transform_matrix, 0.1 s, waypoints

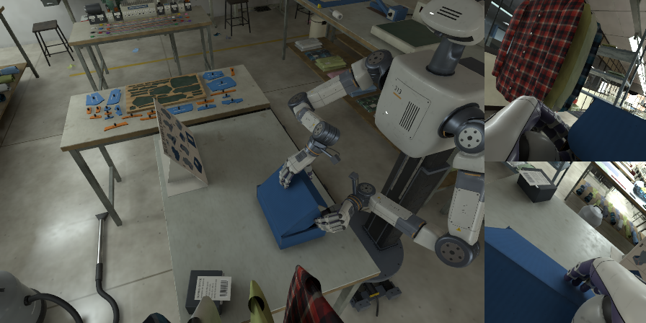R 480 -26 958, -6 0 -100, 100 0 -6, 92, tips 15 -7 124, 21 99 125, 4 101 125, -12 98 122, -28 98 106. L 471 129 915, 92 -24 -31, -35 -85 -39, 4, tips 17 -36 125, 21 -59 127, 4 -52 124, -12 -50 121, -28 -51 109. Base. Camera 874 604 1799, -19 -68 -71, -95 30 -4
right matrix: -0.003 0.998 -0.056 0.480 1.000 0.003 0.001 -0.026 0.001 -0.056 -0.998 0.958; gripper: 0.092; thumb: 0.015 -0.007 0.124; index: 0.021 0.099 0.125; middle: 0.004 0.101 0.125; ring: -0.012 0.098 0.122; little: -0.028 0.098 0.106
left matrix: 0.172 -0.352 0.920 0.471 -0.469 -0.851 -0.238 0.129 0.867 -0.390 -0.311 0.915; gripper: 0.004; thumb: 0.017 -0.036 0.125; index: 0.021 -0.059 0.127; middle: 0.004 -0.052 0.124; ring: -0.012 -0.050 0.121; little: -0.028 -0.051 0.109
base: 0.000 0.000 0.000

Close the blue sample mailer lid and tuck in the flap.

right matrix: -0.003 1.000 -0.020 0.479 1.000 0.003 0.001 -0.025 0.001 -0.020 -1.000 0.953; gripper: 0.082; thumb: 0.015 0.002 0.126; index: 0.021 0.097 0.126; ring: -0.012 0.097 0.122; little: -0.028 0.097 0.106
left matrix: 0.178 -0.352 0.919 0.448 -0.466 -0.853 -0.236 0.141 0.867 -0.386 -0.315 0.914; gripper: 0.019; thumb: 0.015 -0.027 0.124; index: 0.021 -0.066 0.126; middle: 0.004 -0.062 0.125; ring: -0.012 -0.062 0.121; little: -0.028 -0.064 0.109
